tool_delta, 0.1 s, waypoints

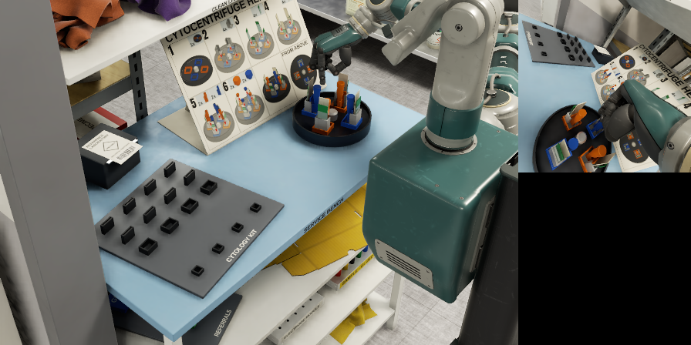R 149 974 1516, -20 97 -14, -96 -22 -18, 0, tips 21 44 81, 17 48 125, 6 43 75, -10 40 66, -23 39 60. Base. Camera 1113, 0 64 77, 100 0 0

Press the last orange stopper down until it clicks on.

R528494511501501499500t500500500i500500500m500500500r500499500l500500500 B500499500
